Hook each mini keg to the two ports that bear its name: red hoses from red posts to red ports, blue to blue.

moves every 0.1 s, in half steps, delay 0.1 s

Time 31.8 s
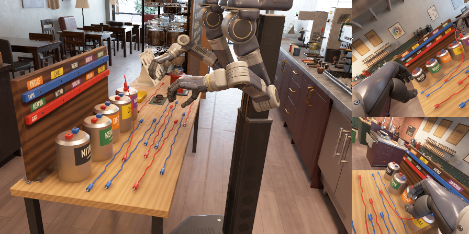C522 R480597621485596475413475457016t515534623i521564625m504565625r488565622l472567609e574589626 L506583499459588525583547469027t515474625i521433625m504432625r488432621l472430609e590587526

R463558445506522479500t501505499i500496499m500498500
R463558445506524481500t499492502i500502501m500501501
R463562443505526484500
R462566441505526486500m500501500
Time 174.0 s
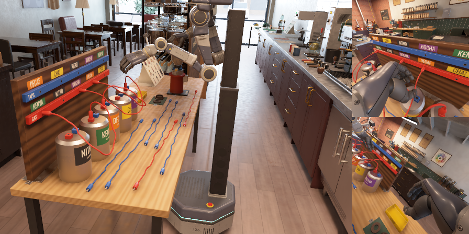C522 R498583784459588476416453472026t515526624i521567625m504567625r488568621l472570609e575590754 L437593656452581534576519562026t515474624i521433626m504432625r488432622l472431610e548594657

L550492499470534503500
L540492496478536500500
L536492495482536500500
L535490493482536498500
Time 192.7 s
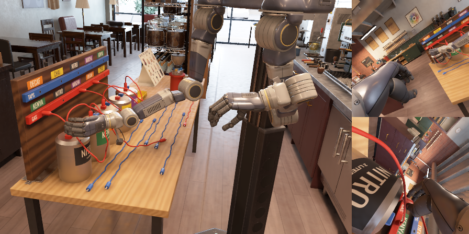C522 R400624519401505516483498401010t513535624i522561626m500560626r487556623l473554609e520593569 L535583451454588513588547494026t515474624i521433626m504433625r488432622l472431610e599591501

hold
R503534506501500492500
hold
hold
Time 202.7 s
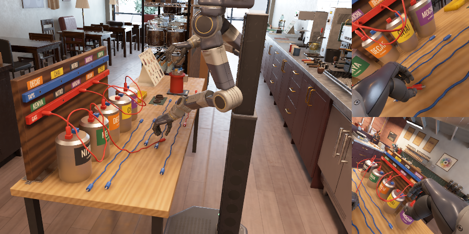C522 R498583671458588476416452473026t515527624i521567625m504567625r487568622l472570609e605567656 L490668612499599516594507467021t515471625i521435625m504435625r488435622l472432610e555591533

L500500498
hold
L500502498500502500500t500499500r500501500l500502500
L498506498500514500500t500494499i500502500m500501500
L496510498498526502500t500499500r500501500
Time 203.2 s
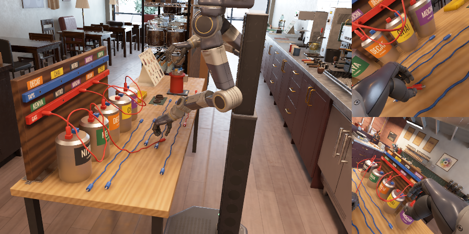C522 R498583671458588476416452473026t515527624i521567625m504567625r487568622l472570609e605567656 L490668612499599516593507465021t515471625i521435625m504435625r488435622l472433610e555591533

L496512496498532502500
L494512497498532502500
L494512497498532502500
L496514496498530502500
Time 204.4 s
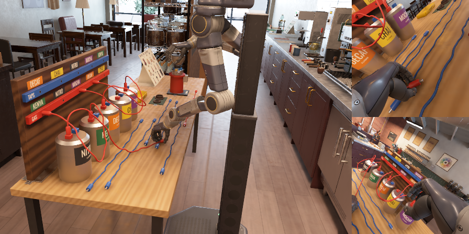C522 R498583671458588476416452473026t515527624i521567625m504567625r487568622l472570609e605567656 L489678611502599514575508434019t515470625i521437625m504436625r488436621l472434610e546592529

hold
hold
Lt500495500i500504500m500499501r500505500l500506500
hold
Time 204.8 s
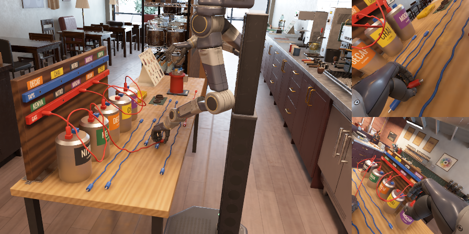C522 R498583671458588476416452473026t515527624i521567625m504567625r487568622l472570609e605567656 L489678611501599515575509435019t515470625i521437625m504436625r488436621l472434610e547592530

Lt500494500i500505500r500505500l500507500
Lt500493498i500504499m500502500r500503500l500502499
Lt502481493i499510496m500506499r500504500l500501499
Lt503471488i499516494m500509498
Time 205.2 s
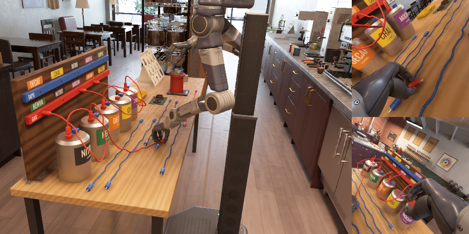C522 R498583671458588476416452473026t515527624i521567625m504567625r487568622l472570609e605567656 L489678611501599515575509435015t515467625i521439626m504435625r488440622l472442609e547592529

Lt503470486i499518493
Lt503471487
Lm500508497
Lr501506498
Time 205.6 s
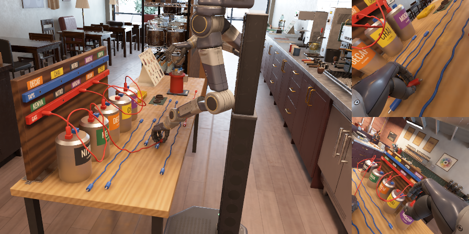C522 R498583671458588476416452473026t515527624i521567625m504567625r487568622l472570609e605567656 L489678611501599515575509435012t515464624i521438626m504437625r487441623l472442609e547592530

hold
hold
hold
hold
L505492493
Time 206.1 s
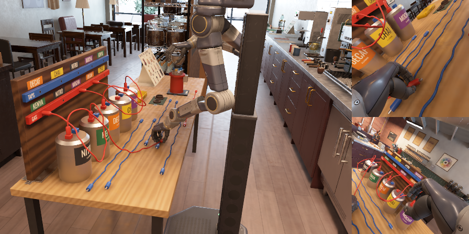C522 R498583671458588476416452473026t515527624i521567625m504567625r487568622l472570609e605567656 L489678611501599515575509435012t515464624i521438626m504437624r488442622l472442609e547592530

L501474492
L489448487
L480430476500496500500
L473426466504488498500
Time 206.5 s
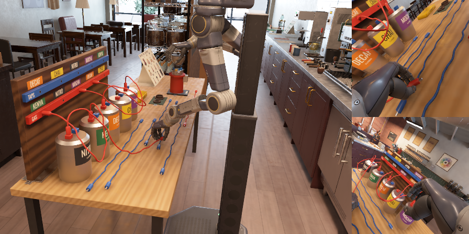C522 R498583671458588476416452473026t515527624i521567625m504567625r487568622l472570609e605567656 L488672609502599514575507435011t516464624i521438626m504439624r488443622l472442609e548591527

L468428461508480495500
L468438459511472493500
L468448461511468493500
L470454463511468493500
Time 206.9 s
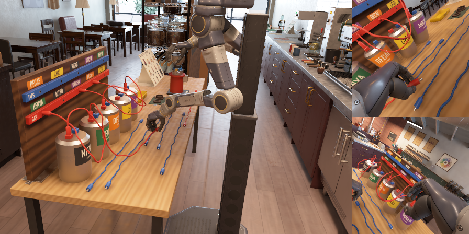C522 R498583671458588476416452473026t515527624i521567625m504567625r487568622l472570609e605567656 L482656601503598520584508447011t516464624i521438626m504439624r488443622l472442609e554588522

L471456465512468495500e522490500
L472458462511468493500
L472456462511466493500
L473456464511466493500
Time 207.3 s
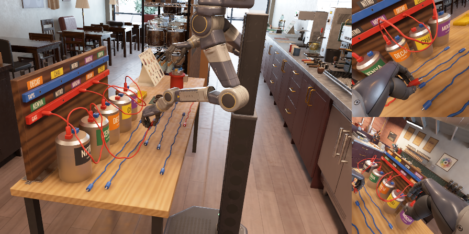C522 R498583671458588476416452473026t515527624i521567625m504567625r487568622l472570609e605567656 L476647594502596528594508467011t516464624i521438626m504439624r488443622l472442609e559586522

L473456464512468495500
L473458464512468495500
L473458464511468493500
L473456464509468493500
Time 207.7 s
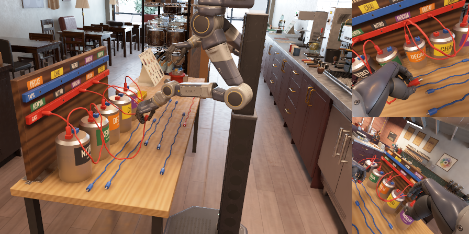C522 R498583671458588476416452473026t515527624i521567625m504567625r487568622l472570609e605567656 L469636586498592538600504496011t516464624i521438626m504439624r488443622l472442609e564585526

L473456464509468493500
L473456464511468493500
L473456464512466495500
L473458466512466495500
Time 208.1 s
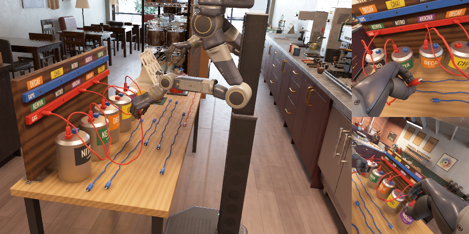C522 R498583671458588476416452473026t515527624i521567625m504567625r487568622l472570609e605567656 L462626578493589545598497521011t516464624i521438626m504439624r488443622l472442609e565586531

L473458466511468493500
L473458464509468493500
L473458464509468493500
L473458466509468493500
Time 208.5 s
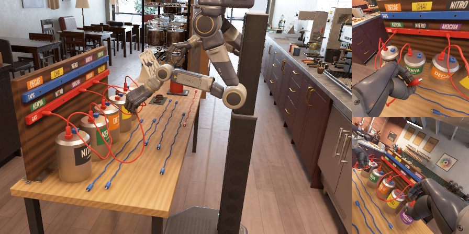C522 R498583671458588476416452473026t515527624i521567625m504567625r487568622l472570609e605567656 L456616571484586549589490545011t516464624i521438626m504439624r488443622l472442609e561588536

L473458466510466495500
L475458468512466495500
L475458468511468493500
L473458468509468493500
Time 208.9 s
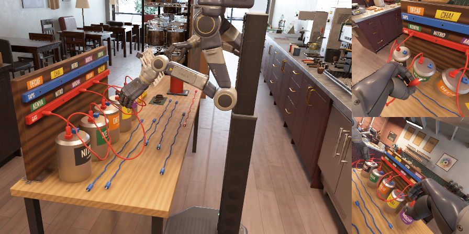C522 R498583671458588476416452473026t515527624i521567625m504567625r487568622l472570609e605567656 L449607563475582551573482565011t516464624i521438626m504439624r488443622l472442609e553592540

L473462470508470495500
L478470478508476497500
L487480487506484497500
L495490492
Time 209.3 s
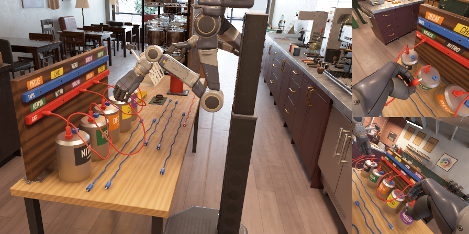C522 R498583671458588476416452473026t515527624i521567625m504567625r487568622l472570609e605567656 L443599557467580550556474578011t516464624i521438626m504439624r488443622l472442609e540595543

hold
hold
hold
hold
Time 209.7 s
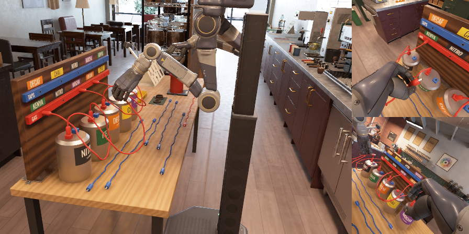C522 R498583671458588476416452473026t515527624i521567625m504567625r487568622l472570609e605567656 L443597557466580550554473580011t516464624i521438626m504439624r488443622l472442609e538595543

L500500500
hold
B504498500
B514491500
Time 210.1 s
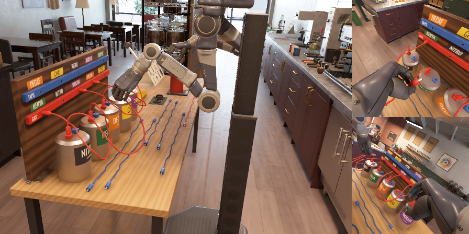C522 R498583671458588476416452473026t515527624i521567625m504567625r487568622l472570609e605567656 L442597557466580550554473580011t516464624i521438626m504439624r488443622l472442609e538595543

B527483500
B534478500
B533479499
B523485499
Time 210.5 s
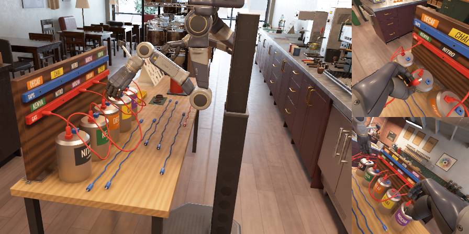C522 R491582678458587476417452473026t515527624i521567625m504567625r487568622l472570609e596567665 L435597563466579550554473580011t516464624i521438626m504439624r488443622l472442609e529595551

B510494500
hold
hold
hold
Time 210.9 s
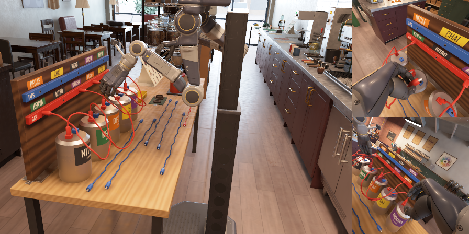C522 R482583685459588475416453473026t515527624i521567625m504567625r487568622l472570609e591566668 L427598571466580550554473580011t516464624i521438626m504439624r488443622l472442609e524595556

hold
hold
hold
hold
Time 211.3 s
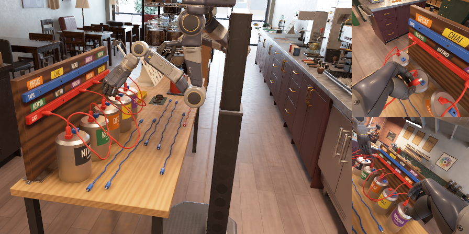C522 R484583684458588476416452473026t515527624i521567625m504567625r487568622l472570609e591567669 L428597569466580550554473580011t516464624i521438626m504439624r488443622l472442609e524595555

hold
hold
hold
L458488504506488499500
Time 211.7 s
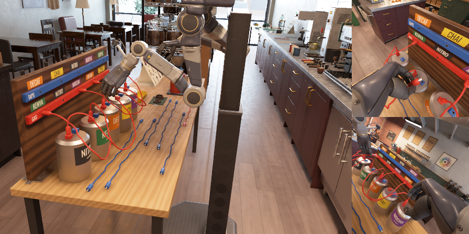C522 R484583684458588476416452473026t515527624i521567625m504567625r487568622l472570609e591566669 L428597570466580550554473580011t516464624i521438626m504439624r488443622l472442609e524595556

L415476512512476499500
L401474513514472495500
L402480509511472489500
L416506504507474483500
